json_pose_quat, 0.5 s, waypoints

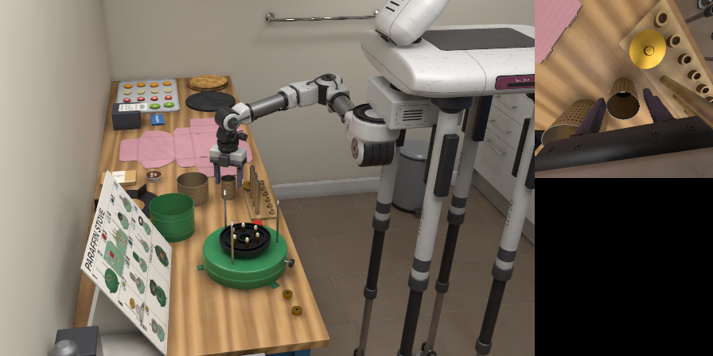R 622 -264 837, 0 0 -100, -88 48 0, 65. Base. Camera 802 1393 1768, -16 -86 -48, -98 18 1
{"arm": {"position": [0.622, -0.264, 0.837], "rotation": [0.001, -0.509, 0.861, 0.000], "gripper": 0.065}, "base": [0.000, 0.000, 0.000]}

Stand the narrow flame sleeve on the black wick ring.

{"arm": {"position": [0.621, -0.264, 0.837], "rotation": [0.000, -0.509, 0.861, -0.003], "gripper": 0.025}}
